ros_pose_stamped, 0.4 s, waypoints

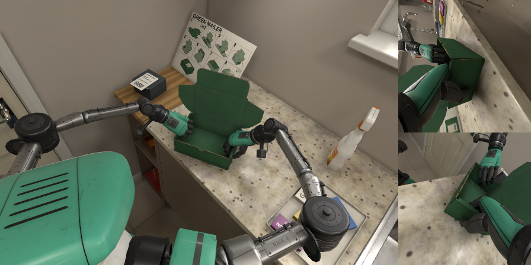R 522 -287 937, -2 0 -100, 22 98 0, 3, tips 16 44 123, 21 63 125, 4 63 125, -13 63 121, -28 63 109. L 601 -73 944, 60 -22 -77, 43 90 8, 3, tips 17 -38 124, 23 -58 126, 4 -54 124, -13 -50 121, -27 -52 109. Base. Camera -49 -207 1708, 65 7 -76, 17 -98 5
right_pose: {position: {x: 0.5217, y: -0.2873, z: 0.9367}, orientation: {x: -0.109, y: -0.994, z: -0.001, w: 0.009}}
right_gripper: {position: 0.0034}
right_thumb: {thumb_x: 0.0156, thumb_y: 0.0445, thumb_z: 0.1228}
right_index: {index_x: 0.0208, index_y: 0.0625, index_z: 0.1252}
right_middle: {middle_x: 0.0039, middle_y: 0.0632, middle_z: 0.1249}
right_ring: {ring_x: -0.0128, ring_y: 0.0634, ring_z: 0.1214}
right_little: {little_x: -0.0279, little_y: 0.0630, little_z: 0.1092}
left_pose: {position: {x: 0.6014, y: -0.0726, z: 0.9439}, orientation: {x: 0.224, y: 0.914, z: -0.036, w: 0.336}}
left_gripper: {position: 0.0032}
left_thumb: {thumb_x: 0.0170, thumb_y: -0.0375, thumb_z: 0.1237}
left_index: {index_x: 0.0230, index_y: -0.0576, index_z: 0.1262}
left_middle: {middle_x: 0.0037, middle_y: -0.0540, middle_z: 0.1239}
left_ring: {ring_x: -0.0129, ring_y: -0.0504, ring_z: 0.1208}
left_little: {little_x: -0.0272, little_y: -0.0522, little_z: 0.1094}
base: {forward: 0.0000, left: 0.0000, turn_left: 0.000}

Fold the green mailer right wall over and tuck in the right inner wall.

right_pose: {position: {x: 0.5226, y: -0.2869, z: 0.9366}, orientation: {x: -0.111, y: -0.994, z: -0.009, w: 0.006}}
right_gripper: {position: 0.0000}
right_thumb: {thumb_x: 0.0204, thumb_y: 0.0765, thumb_z: 0.1032}
right_index: {index_x: 0.0198, index_y: 0.0426, index_z: 0.1173}
right_middle: {middle_x: 0.0042, middle_y: 0.0531, middle_z: 0.1208}
right_ring: {ring_x: -0.0125, ring_y: 0.0589, ring_z: 0.1197}
right_little: {little_x: -0.0276, little_y: 0.0608, little_z: 0.1087}
left_pose: {position: {x: 0.6020, y: -0.0720, z: 0.9420}, orientation: {x: 0.224, y: 0.914, z: -0.035, w: 0.337}}
left_gripper: {position: 0.0000}
left_thumb: {thumb_x: 0.0174, thumb_y: -0.0664, thumb_z: 0.1098}
left_index: {index_x: 0.0204, index_y: -0.0407, index_z: 0.1192}
left_middle: {middle_x: 0.0043, middle_y: -0.0473, middle_z: 0.1205}
left_ring: {ring_x: -0.0117, ring_y: -0.0461, ring_z: 0.1188}
left_little: {little_x: -0.0272, little_y: -0.0525, little_z: 0.1094}
